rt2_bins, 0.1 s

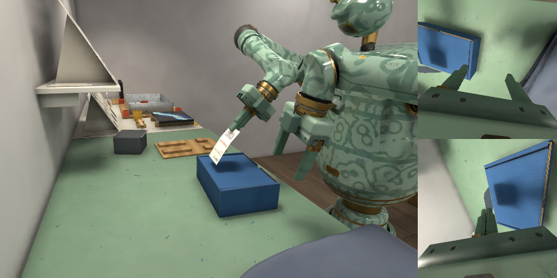R 509 -24 194, 67 0 -75, -75 0 -67, 0. L 464 194 173, 14 -21 -97, 1 98 -21, 85. Base. Camera 783 661 391, -26 -92 -30, -96 27 2

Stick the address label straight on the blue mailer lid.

0 127 128 124 128 128 128 255 133 113 127 127 132 121 151 128 128 128
